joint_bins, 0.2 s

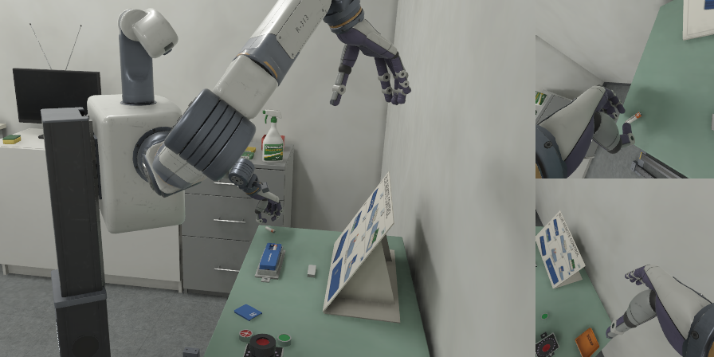R joints 17 112 32 101 112 -96 22, 369 -422 587, 0 0 -100, 100 0 0, 96, tips 15 -12 123, 21 106 124, 4 106 125, -13 107 122, -28 104 102. L joints 35 60 -59 109 26 -63 68, 527 317 32, 0 0 -100, -97 -24 0, 10, tips 18 -29 107, 18 -65 108, 7 -43 74, -10 -40 66, -21 -39 59. Torso joints 752. Base. Camera -166 -1198 733, 39 87 -31, 91 -40 3

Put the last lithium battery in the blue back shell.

128 128 128 128 128 128 128 255 128 128 128 128 128 128 128 128 128 128 128 128 128 128 128 127 129 129 125 128 130 129 27 128 128 128 128 128 128 128 128 128 128 128 128 128 128 128 128 128 128 128
